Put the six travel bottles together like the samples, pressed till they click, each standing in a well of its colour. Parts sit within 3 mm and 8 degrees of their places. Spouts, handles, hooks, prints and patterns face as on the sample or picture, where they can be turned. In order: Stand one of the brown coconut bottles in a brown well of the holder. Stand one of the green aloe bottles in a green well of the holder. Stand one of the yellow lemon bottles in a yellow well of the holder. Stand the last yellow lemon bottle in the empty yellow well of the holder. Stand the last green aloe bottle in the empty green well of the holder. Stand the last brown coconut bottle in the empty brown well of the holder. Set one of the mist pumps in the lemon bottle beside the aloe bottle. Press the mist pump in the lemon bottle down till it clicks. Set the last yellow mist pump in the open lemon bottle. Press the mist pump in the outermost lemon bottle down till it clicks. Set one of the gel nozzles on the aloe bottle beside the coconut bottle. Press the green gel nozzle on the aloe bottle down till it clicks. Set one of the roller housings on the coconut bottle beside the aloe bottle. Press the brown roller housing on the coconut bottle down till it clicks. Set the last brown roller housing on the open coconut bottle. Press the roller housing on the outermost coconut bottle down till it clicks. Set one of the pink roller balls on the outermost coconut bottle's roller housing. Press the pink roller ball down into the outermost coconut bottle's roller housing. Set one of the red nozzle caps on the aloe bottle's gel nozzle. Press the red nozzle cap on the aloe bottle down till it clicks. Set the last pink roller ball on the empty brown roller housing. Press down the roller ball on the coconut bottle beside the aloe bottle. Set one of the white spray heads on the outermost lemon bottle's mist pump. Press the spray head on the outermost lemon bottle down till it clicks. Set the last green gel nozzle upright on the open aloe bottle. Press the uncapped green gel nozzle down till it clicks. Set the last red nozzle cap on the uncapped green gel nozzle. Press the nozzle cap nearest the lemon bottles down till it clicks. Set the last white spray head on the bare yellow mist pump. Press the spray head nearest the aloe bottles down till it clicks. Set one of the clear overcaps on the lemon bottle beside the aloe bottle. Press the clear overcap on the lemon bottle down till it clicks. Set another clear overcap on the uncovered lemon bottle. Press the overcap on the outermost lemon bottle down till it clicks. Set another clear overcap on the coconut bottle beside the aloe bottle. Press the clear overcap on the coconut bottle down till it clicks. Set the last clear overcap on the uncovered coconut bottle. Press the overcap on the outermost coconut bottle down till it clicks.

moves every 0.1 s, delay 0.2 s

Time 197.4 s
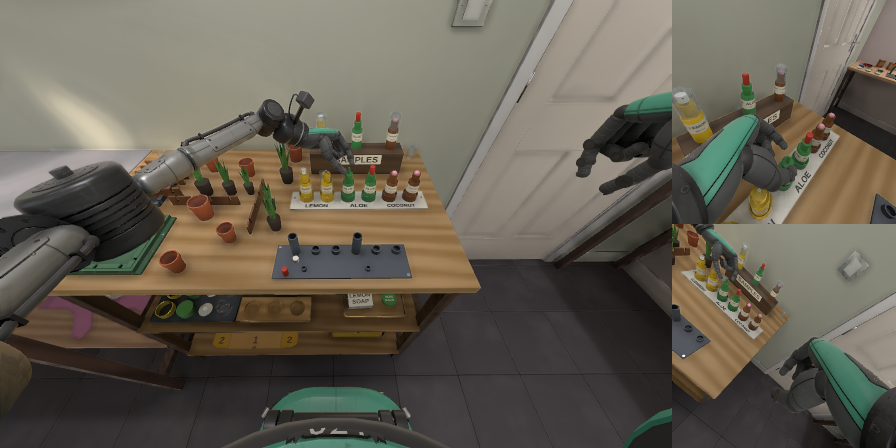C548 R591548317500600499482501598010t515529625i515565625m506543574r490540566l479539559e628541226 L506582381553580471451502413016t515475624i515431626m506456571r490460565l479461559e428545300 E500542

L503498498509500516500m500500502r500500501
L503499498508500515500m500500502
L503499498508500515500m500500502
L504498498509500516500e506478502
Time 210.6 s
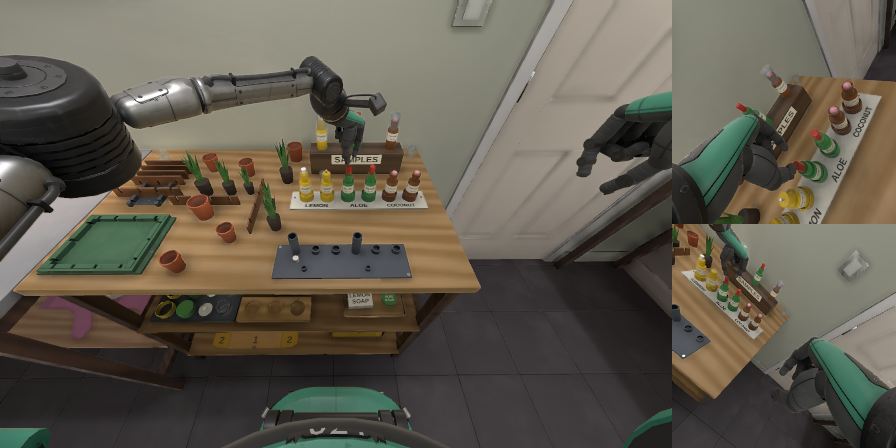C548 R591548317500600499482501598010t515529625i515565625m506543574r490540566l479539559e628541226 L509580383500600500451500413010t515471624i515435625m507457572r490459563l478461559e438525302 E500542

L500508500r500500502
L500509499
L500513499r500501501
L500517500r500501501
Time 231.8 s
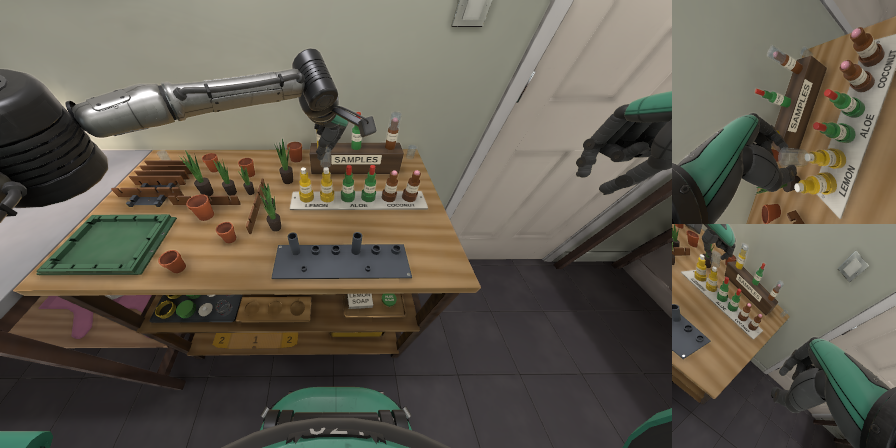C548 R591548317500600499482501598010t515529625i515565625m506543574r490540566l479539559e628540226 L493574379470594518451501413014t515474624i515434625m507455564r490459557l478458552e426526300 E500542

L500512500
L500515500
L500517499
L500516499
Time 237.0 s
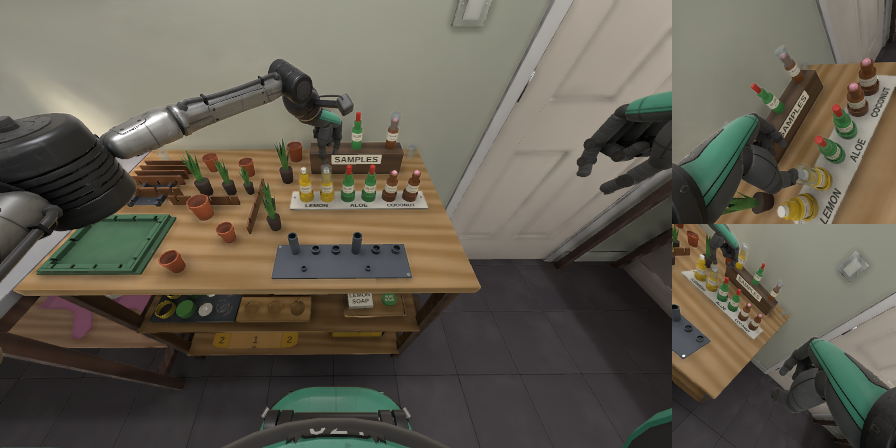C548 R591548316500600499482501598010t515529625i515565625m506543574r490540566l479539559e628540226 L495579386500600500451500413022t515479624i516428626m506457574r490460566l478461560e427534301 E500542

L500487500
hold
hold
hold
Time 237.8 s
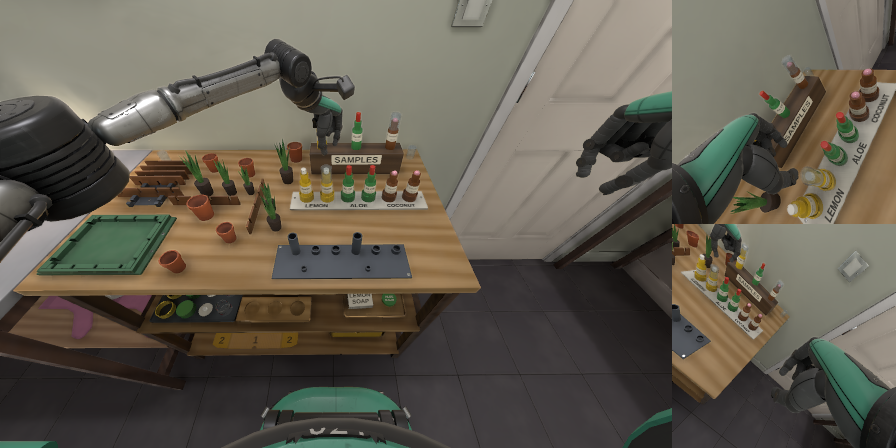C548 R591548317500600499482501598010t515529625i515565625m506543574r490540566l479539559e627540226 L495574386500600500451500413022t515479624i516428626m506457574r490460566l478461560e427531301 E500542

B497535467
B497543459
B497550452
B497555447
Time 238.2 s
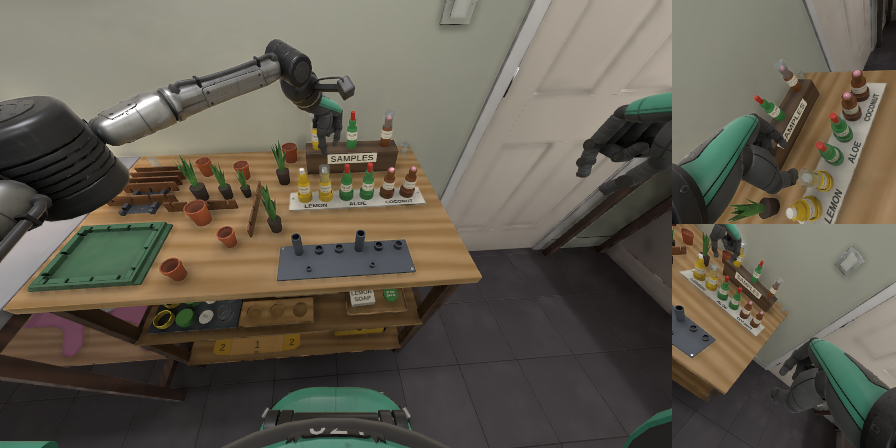C548 R591548317500600499482501598010t515529625i515565625m506543574r490540566l479539559e628540226 L495574386500600500451500413022t515479624i516428626m506457574r490460566l478461560e427531301 E500542

B497558444
B497559443
B496559444
B496556446
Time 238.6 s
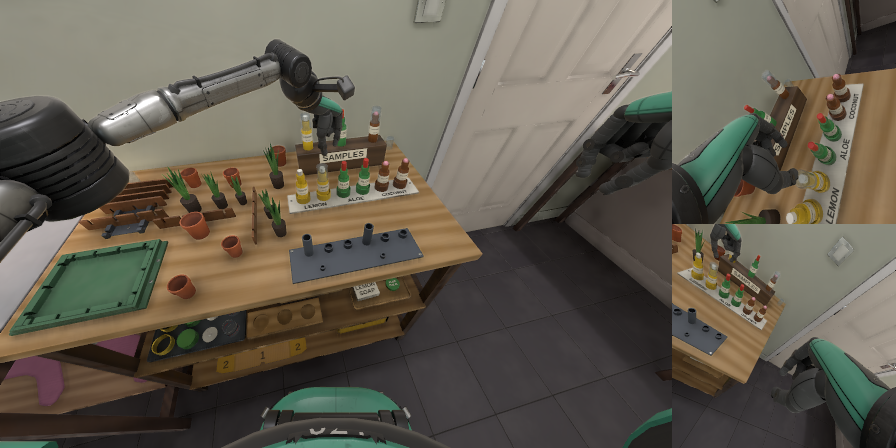C548 R591548317500600500482500598010t515529625i515565625m506543574r490540566l479539559e628541226 L495574386500600500451500413022t515479624i516428626m506457574r490460566l478461560e427531301 E500542

B497552450
B498545456
B498537464
B498528473
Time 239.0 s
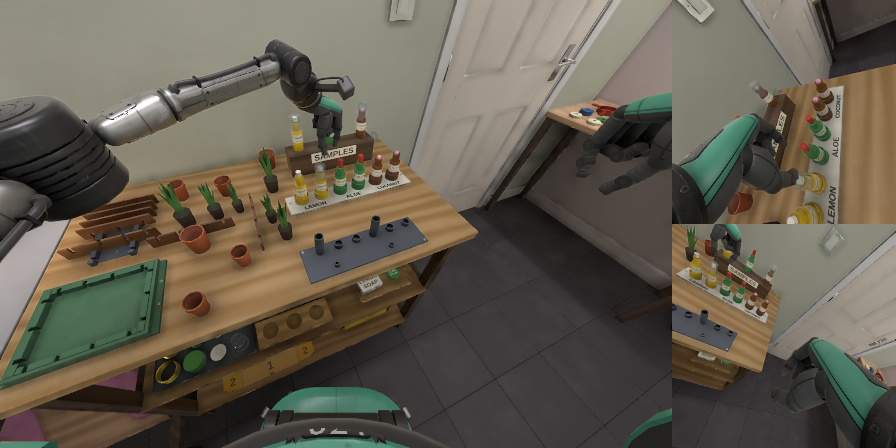C548 R591548317500600500482500598010t515529625i515565625m506543574r490540566l479539559e629541226 L495574386500600500451501413022t515479624i516428626m506457574r490460566l478461560e428531301 E500542

B498519482
B499508492
hold
hold
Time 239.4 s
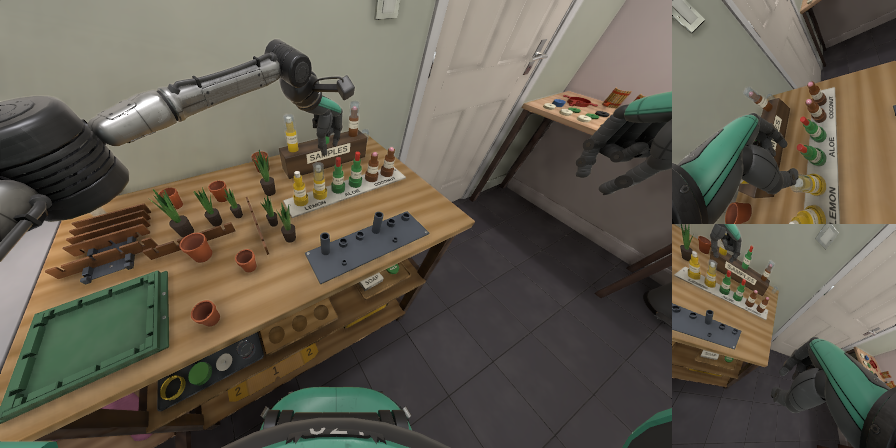C548 R591547317501600500482500598010t515529625i515565625m506543574r490540566l479539559e629541226 L495574386501600500451501413022t515479624i516428626m506457574r490460566l478461560e428531301 E500542

hold
hold
hold
hold
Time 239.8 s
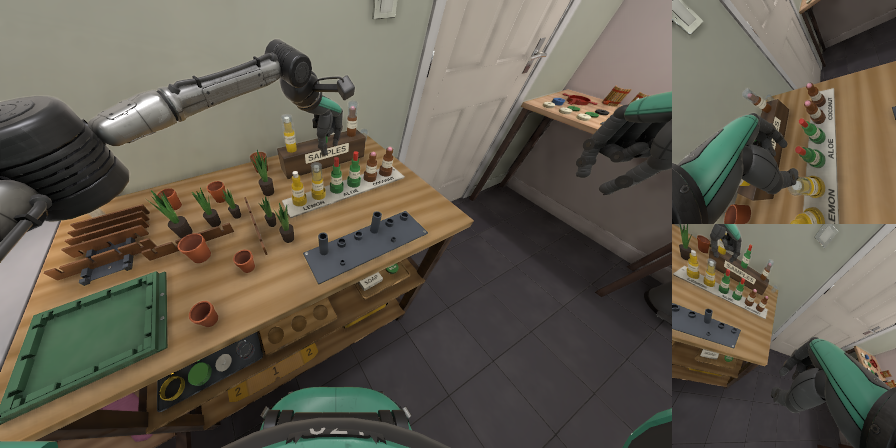C548 R591548317500600499482501598010t515529625i515565625m506543574r490540566l479539559e628540226 L495574386500600500451500413022t515479624i516428626m506457574r490460566l478461560e427531301 E500542

hold
hold
L488494498500493500500t500503500i499496500
L474489496500486500500
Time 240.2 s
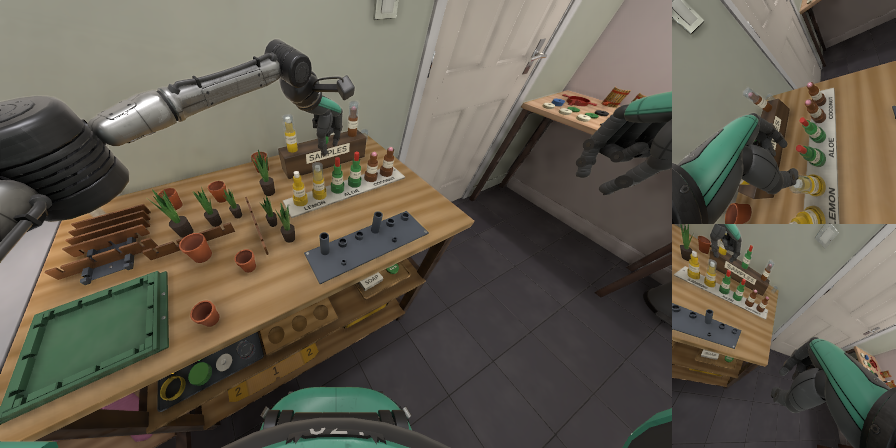C548 R591548317500600499482501598010t515529625i515565625m506543574r490540566l479539559e628540226 L495574386500600500451500413022t515479624i516428626m506457574r490460566l478461560e427531301 E500542

L460489493500484500500
L452494492500484500500
L448497492500483500500e464496484
L448500492499483500500e467496483
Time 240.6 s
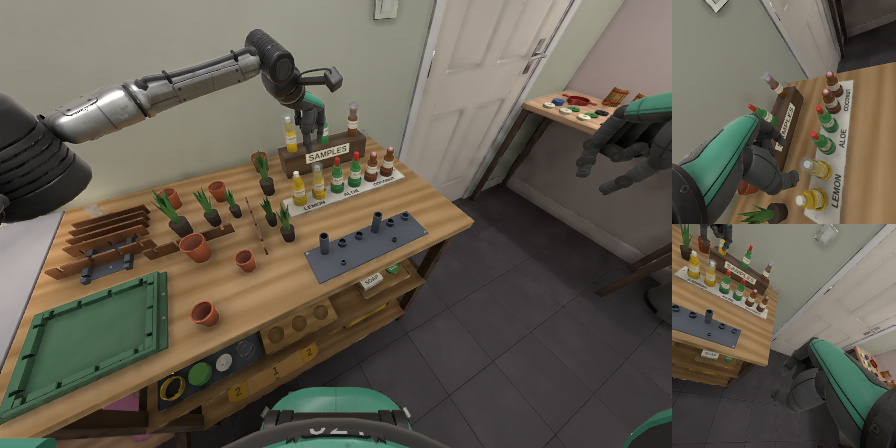C548 R591548317500600499482501598010t515529625i515565625m506543574r490540566l479539559e628541226 L480570383500600501471501404027t515482624i515424626m506457574r490460566l478461560e415529297 E500542

L448501492499484500500e470496482
L448501492500484501500
L448501491500484500500
L447504491499484500500
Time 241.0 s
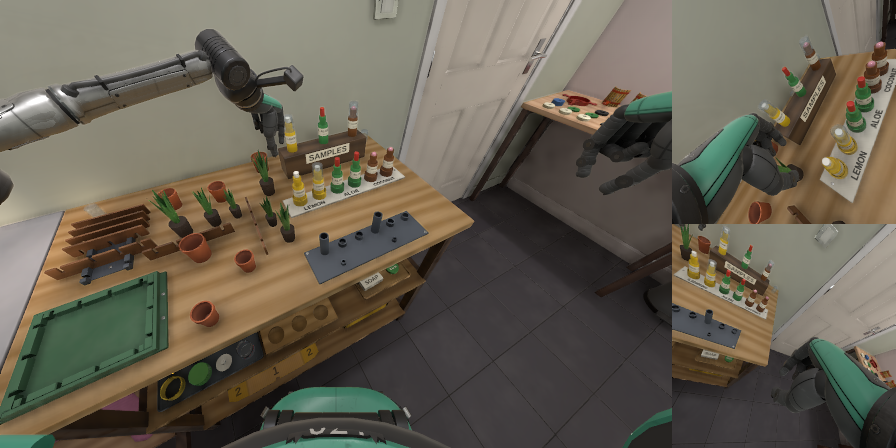C548 R591548317500600500482500598010t515529625i515565625m506543574r490540566l479539559e628541226 L458571380500600501496501400027t515482624i515424626m506457574r490460566l478461560e402528289 E500542

L447503492499483500500
L448504492499483501500
L449505492500484501500e482500482
L448505492500484500500e484499483
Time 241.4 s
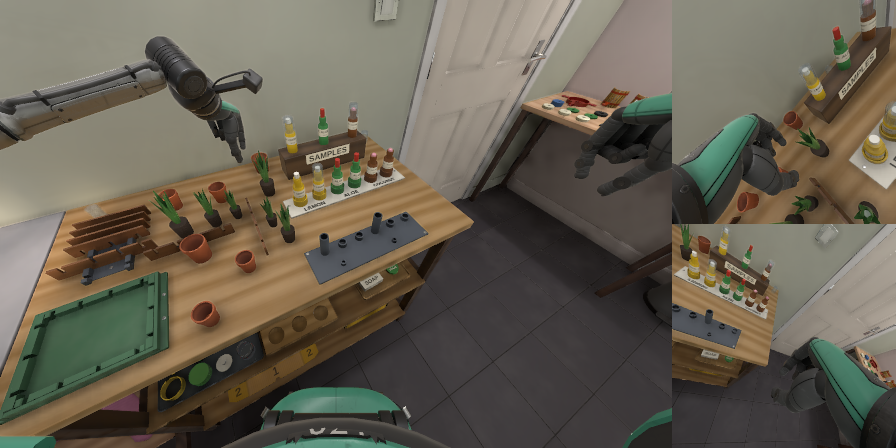C548 R591548317500600499482501598010t515529625i515565625m506543574r490540566l479539559e628541226 L435573376500600500521500402027t515482624i515424626m506457574r490460566l478461560e392530281 E500542

L448505492500484500500e485501482
L448505492500483501500e487501483
L448507491499483501500
L448507492500484500500
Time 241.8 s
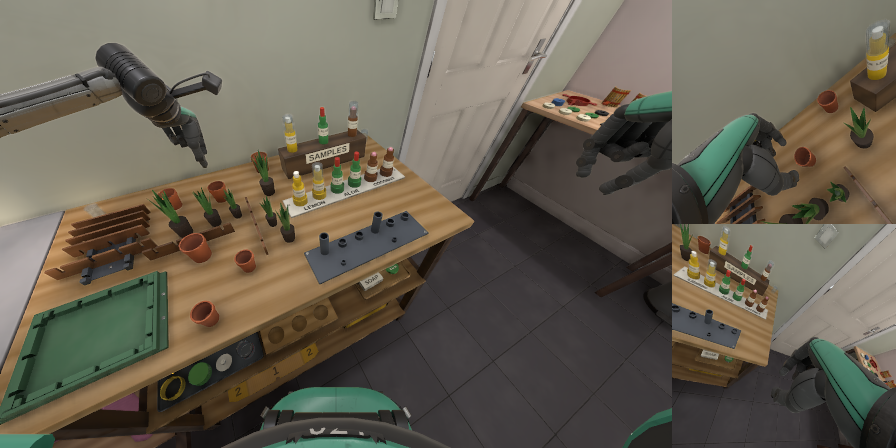C548 R591548317500600500482500598010t515529625i515565625m506543574r490540566l479539559e628540226 L413575372500600501544501410027t515482624i515424626m506457574r490460566l478461560e385530273 E500542

L448507492500484500500
L448508491500483500500
L448508492500483501500
L449509492500484501500e496500493
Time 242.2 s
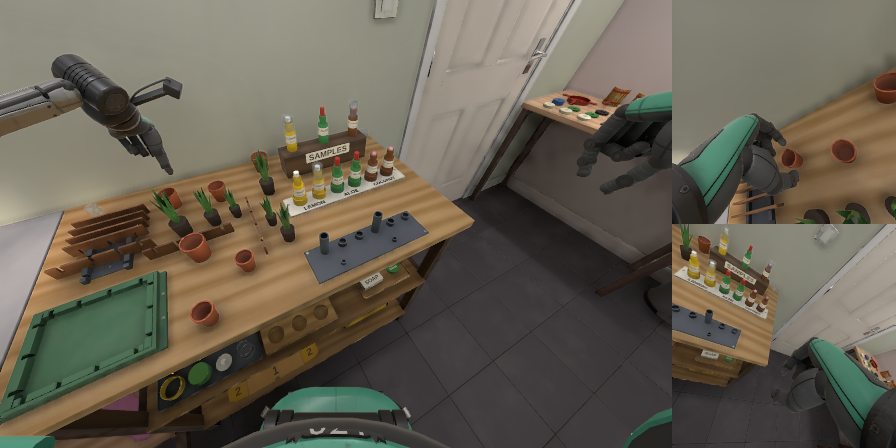C548 R591548316500600499482501598010t515529625i515565625m506543574r490540566l479539559e628540226 L390578369501600501564500423027t515482624i515424626m506457574r490460566l478461560e381531267 E500542

L449509492500484500500e497499495
L449509492500483500500
L449512491500483500500
L450513492500484501500
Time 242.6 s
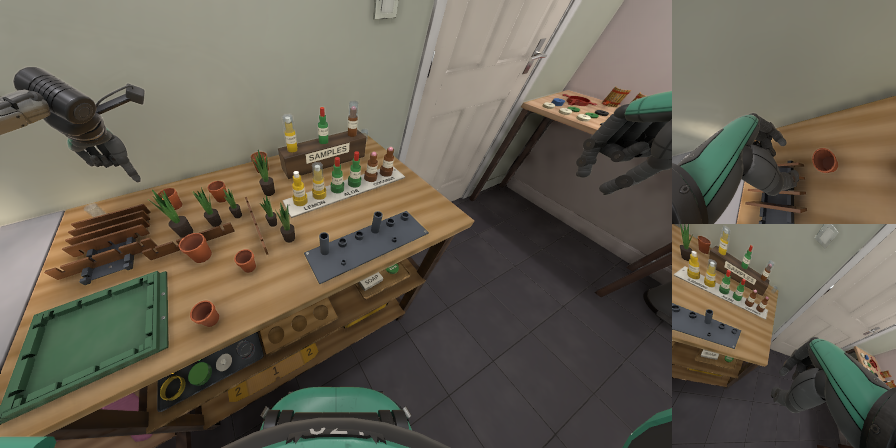C548 R591548316500600499482501598010t515529625i515565625m506543574r490540566l479539559e628540226 L368582365501600500581500441027t515482624i515424626m506457574r490460566l478461560e380532265 E500542

L450514492500484501500
L452516492500484501500
L456518493500483501500
L462519494500483501500
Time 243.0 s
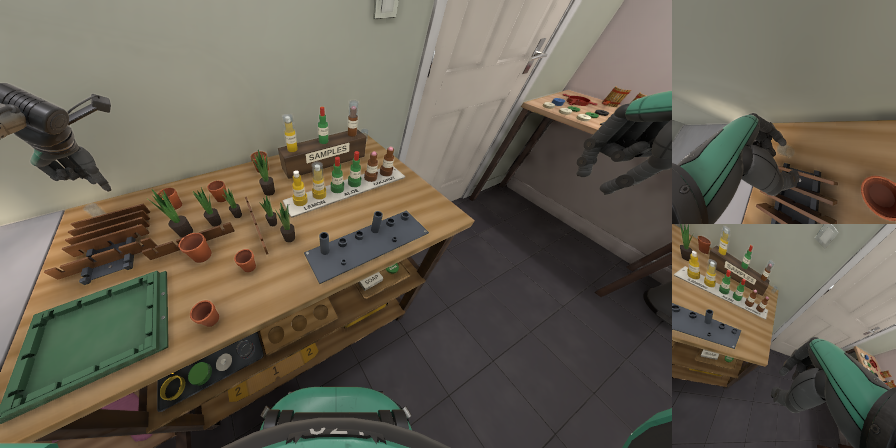C548 R591548316500600500482501598010t515529625i515565625m506543574r490540566l479539559e628540226 L347588361500600500593500463027t515482624i515424626m506457574r490460566l478461560e381534267 E500542

L474519496500484500500
L485517498500485500500
L494511499500490501500
hold
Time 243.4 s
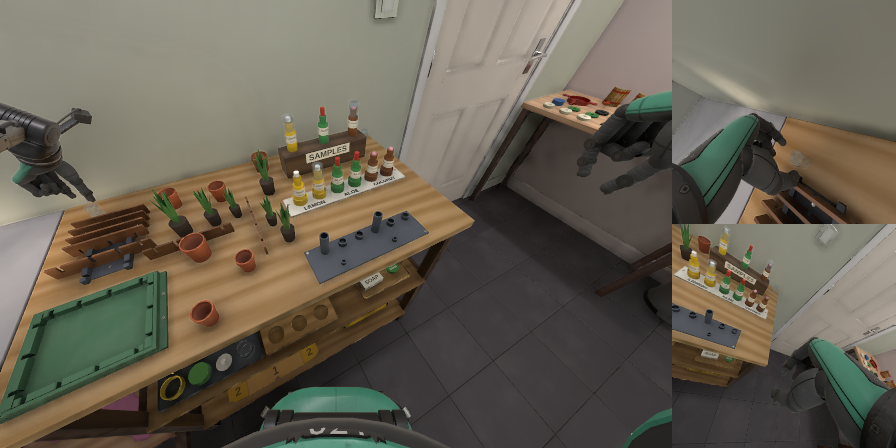C548 R591548316500600499482501598010t515529625i515565625m506543574r490540566l479539559e628540226 L335596359501600500599499486027t515482624i515424626m506457574r490460566l478461560e387538275 E500542

hold
hold
L500505500
L500511500
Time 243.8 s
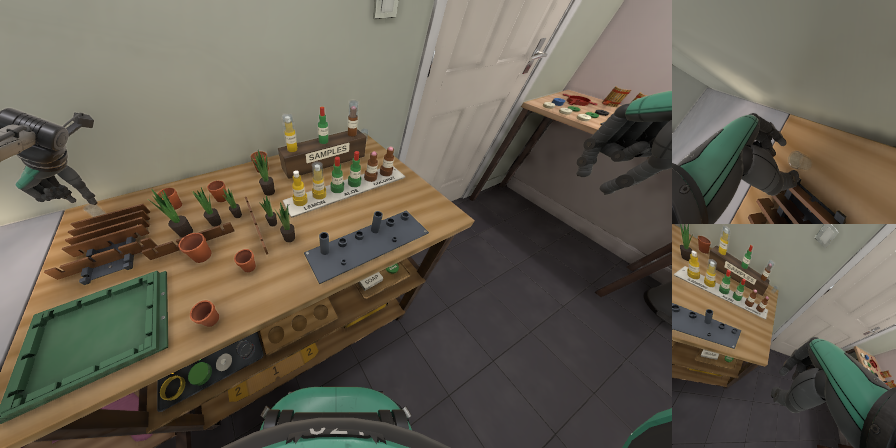C548 R591548317500600499482501598010t515529625i515565625m506543574r490540566l479539559e628540226 L334597359500600500599500489027t515482624i515424626m506457574r490460566l478461560e388538276 E500542

L501514501e503502502
L500513501e504502503
L500511500
L500508499
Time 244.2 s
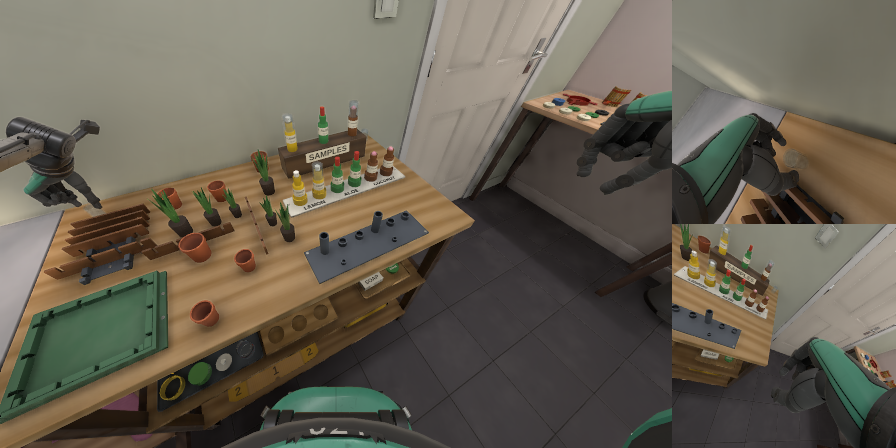C548 R591548316500600499482501598010t515529625i515565625m506543574r490540566l479539559e628540226 L334602359500600500599500489027t515482624i515424626m506457574r490460566l478461560e389540277 E500542

L500504499
L500501500
hold
hold
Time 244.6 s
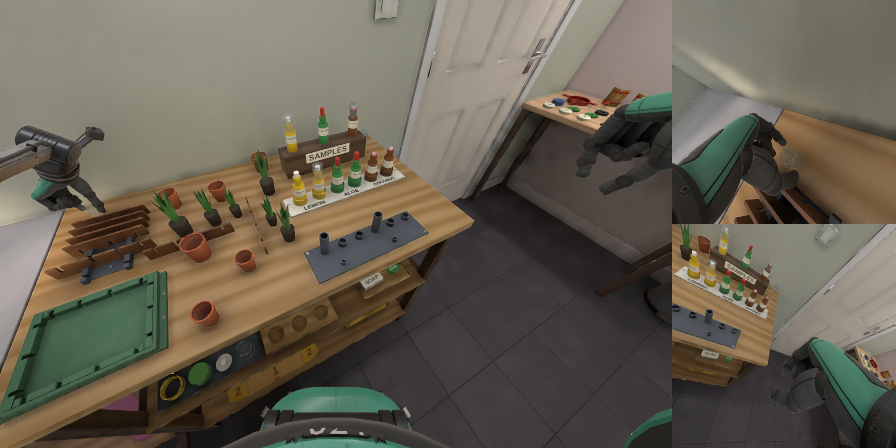C548 R591548317500600499482501598010t515529625i515565625m506543574r490540566l479539559e628540226 L334605359500600500599500489027t515482624i515424626m506457574r490460566l478461560e390541278 E500542

Lt500496500i500504500
Lt500490500i500510500
Lt500497500i500503500
Lt501493499i501507499m500500498r500500498l501499498
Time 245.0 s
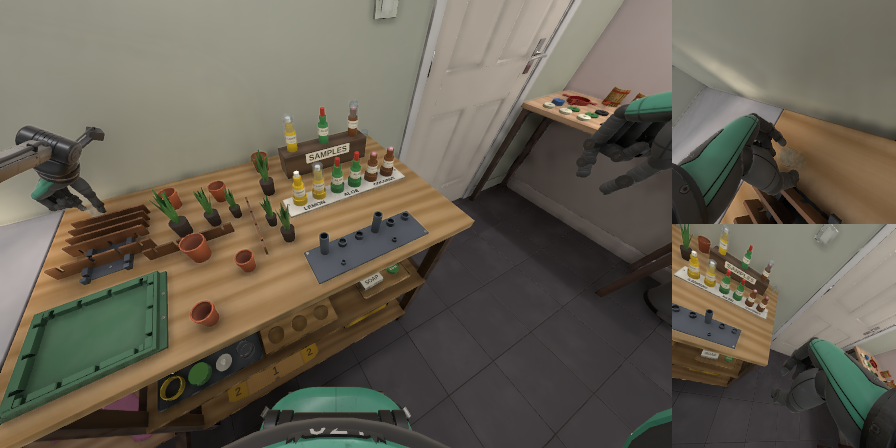C548 R591548317500600499482501598010t515529625i515565625m506543574r490540566l479539559e628540226 L334605359500600500599500489021t515478625i515428626m506457574r490460566l478461560e390541278 E500542

Lt500497500i500506500m501500500r499500500l501500500
Lt500496500m500500501
Lt500499500i500501500r500500501
Lt501495499i501505498m500500498r500500498l500499498
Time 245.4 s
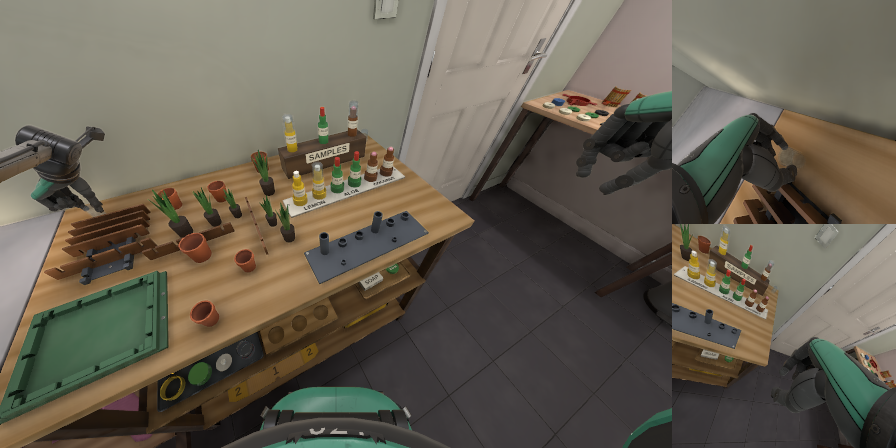C548 R591548317500600499482501598010t515529625i515565625m506543574r490540566l479539559e628540226 L334605359500600500599500489014t515474625i515433626m506457574r490460566l479461560e390541278 E500542

L500498500t501494498i501506498m500500497r500500497l500500497
L500486500t500491498i500508498m500500497r500500497l501500497
L502472500500501500500m500500497r500500497l501500497
L513466501500505500500i501508498m500500497r500500497
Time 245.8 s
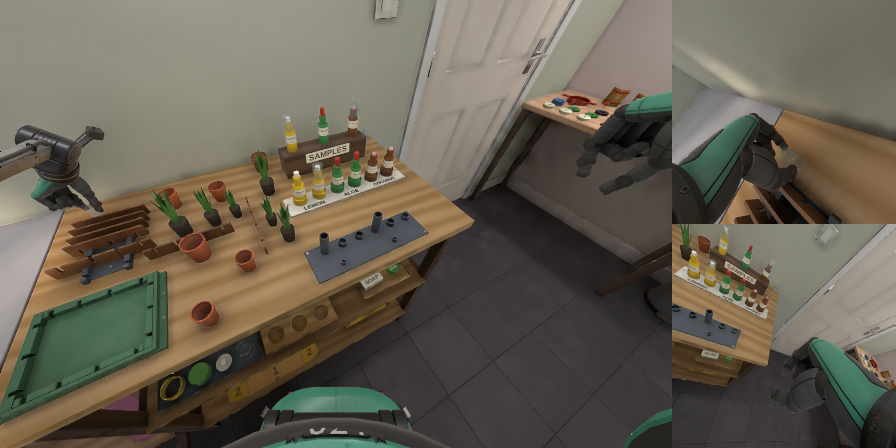C548 R591548316500600499482501598010t515529625i515565625m506543574r490540566l479539559e628540226 L334603359500600500599500489013t515473624i515434625m506457572r490460563l479461557e389540277 E500542

L526468502500510500500m500500497r500500497l500500498
L538476504500515500500m500500497r500499497l500499498
L546483505500518500500
L550488505500519499500m500500497l500499499e490493484
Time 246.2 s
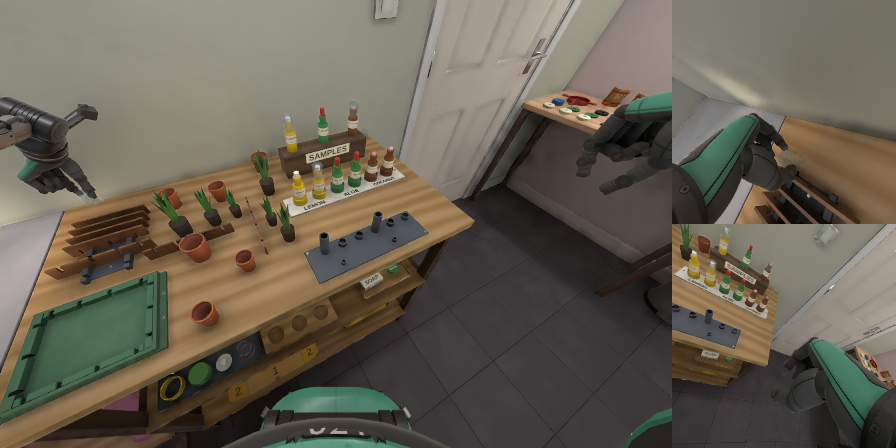C548 R591548317500600499482501598010t515529625i515565625m506543574r490540566l479539559e628540226 L347589361499600501596501472013t515473624i515434625m506457567r490460559l479460554e383535270 E500542

L550489505500519499500e493493489
L551489506499519500500m500499498r500499499l500499499e497495494
L551489506499518500500
L551490506500518499500
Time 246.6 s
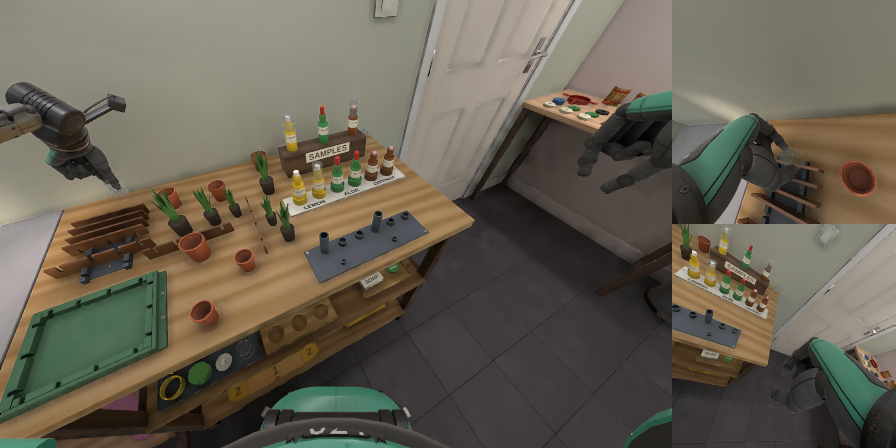C548 R591547316500600499482501598010t515529625i515565625m506543574r490540566l479539559e628540226 L366585363499600500586501450013t515473624i515434625m506456565r490459558l478459553e380532265 E500542

L550491505500519499500
L550490506500519499500
L550490506500519499500
L551491505500519499500e504495507
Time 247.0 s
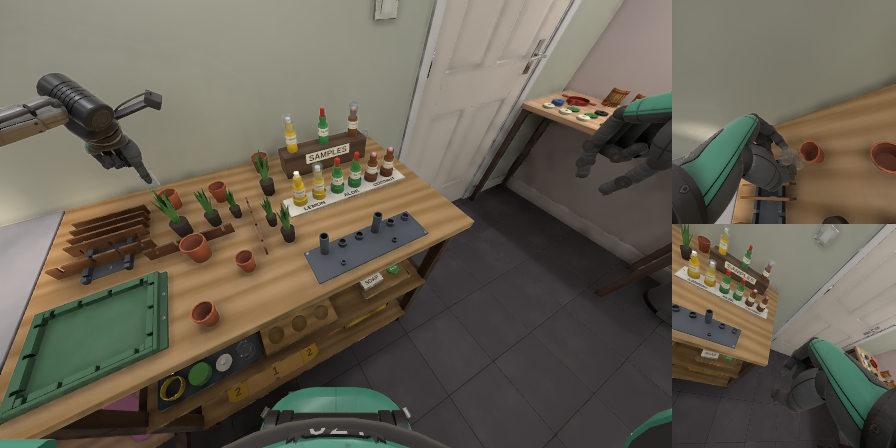C548 R591548317500600499482501598010t515529625i515565625m506543574r490540566l479539559e628540226 L387581366499600501570501428013t515473624i515434625m506456564r490458558l478459552e380532265 E500542

L551492505500518500500e506494510
L551491505500518500500
L551492505500519499500
L550493506500519499500
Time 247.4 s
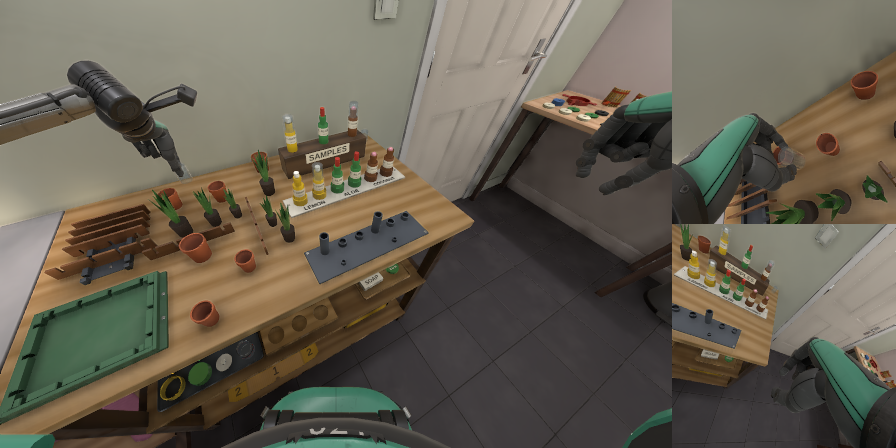C548 R591548317500600499482501598010t515529625i515565625m506543574r490540566l479539559e628540226 L409577368499600501547501412013t515473624i515434625m506456564r490458558l478459552e383530269 E500542

L550493506500518500500
L551493505500518500500e514495518
L551493505500519500500e515494518
L551493506500519499500e516496518
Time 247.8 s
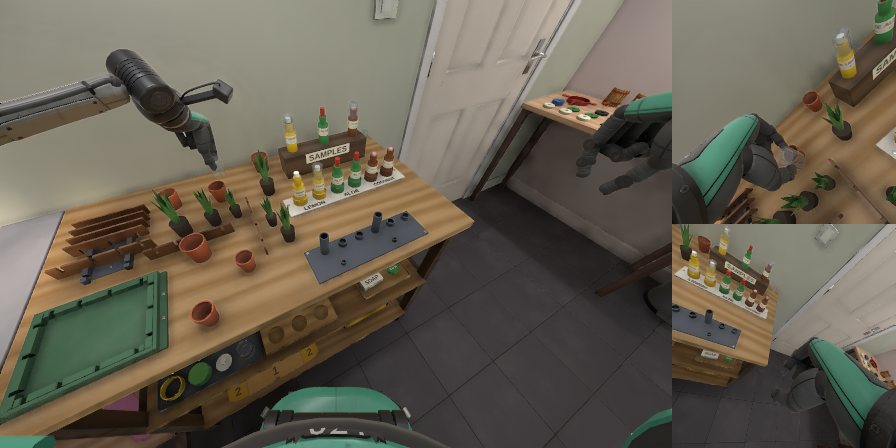C548 R591548317500600499482501598010t515529625i515565625m506543574r490540566l479539559e628540226 L431574370499600500522501402013t515473624i515434625m506456564r490458558l478459552e388529276 E500542

L551495505500519499500
L551495505500518499500
L550497505500518500500
L547499505501518500500
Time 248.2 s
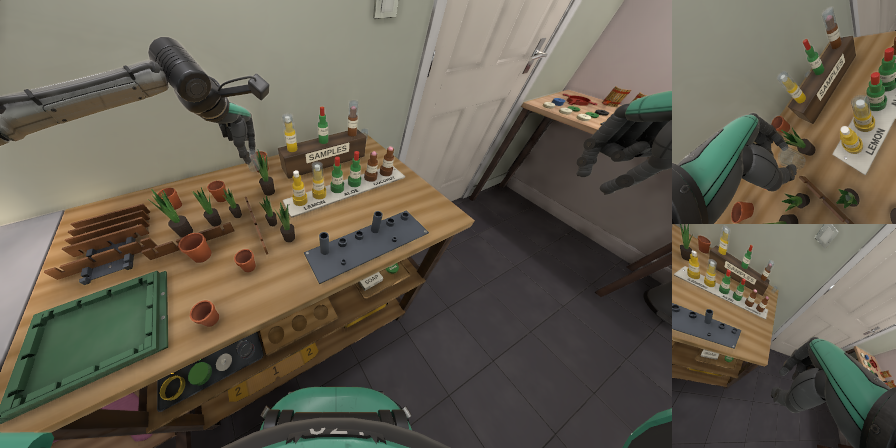C548 R591548316500600499482501598010t515529625i515565625m506543574r490540566l479539559e628540226 L453572373500600500494500400013t515473624i515434625m506456564r490458558l478459552e395528284 E500542

L542502504501519499500e518501514
L530505503500519499500
L519507503500517500500
L509506502501510500500
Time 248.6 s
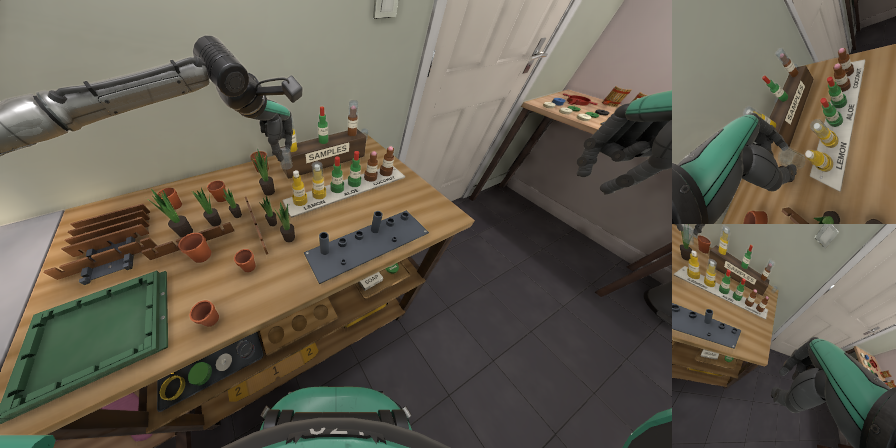C548 R591548316500600499482501598010t515529625i515565625m506543574r490540566l479539559e628540226 L470572375500600500466500406013t515473624i515434625m506456564r490458558l478459552e403529290 E500542

L503502500501504499500
hold
hold
L499501500499499500500
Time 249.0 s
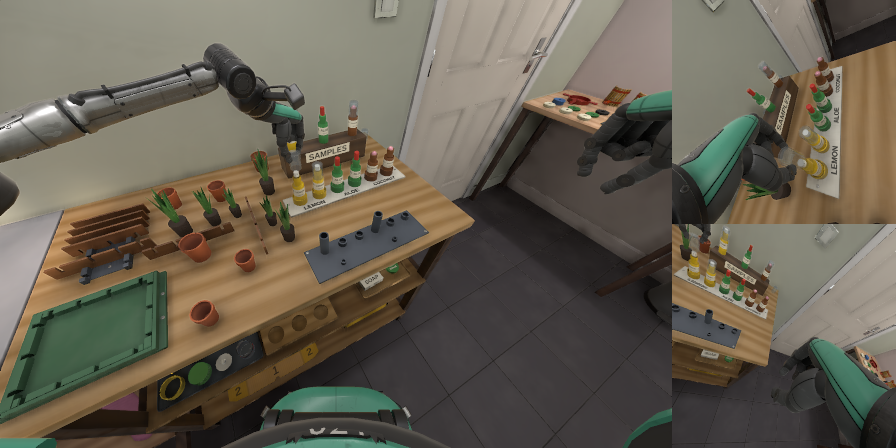C548 R591547316500600499482501598010t515529625i515565625m506543574r490540566l479539559e628540226 L473574375500600501457501410013t515473624i515434625m506456564r490458558l478459552e404530291 E500542

L498503501
L498503501498500500500
L499503501
L500504500
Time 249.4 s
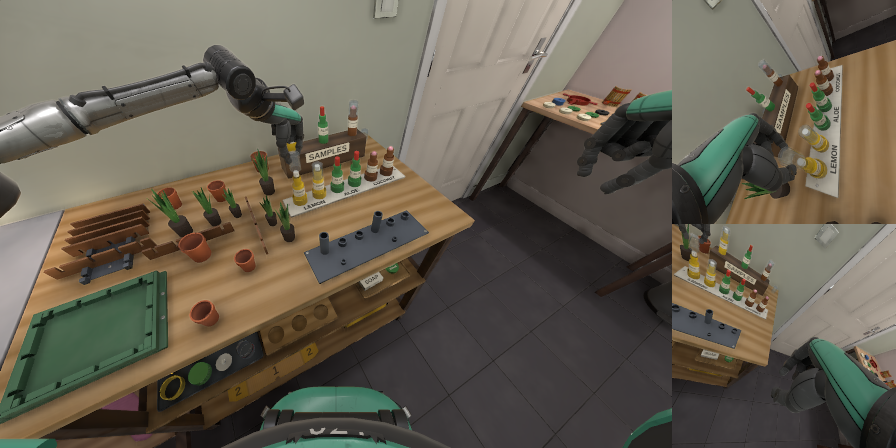C548 R591547316500600499482501598010t515529625i515565625m506543574r490540566l479539559e628540226 L472575375500600499458500409013t515473624i515434625m506456564r490458558l478459552e405531291 E500542

L500507500
L499511500
L500514500
L500515500
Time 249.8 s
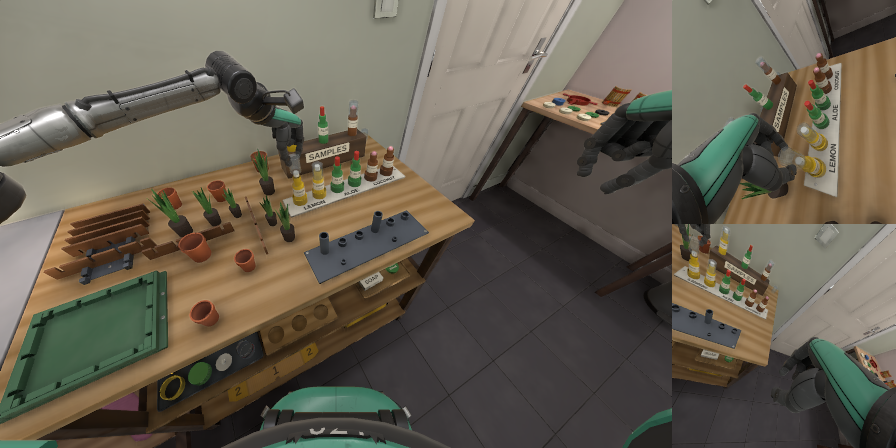C548 R591547316500600499482501598010t515529625i515565625m506543574r490540566l479539559e628540226 L472578375500600499458499409013t515473624i515434625m506456564r490458558l478459552e405532291 E500542

L500514500
L500512499
L500510499
L500507500
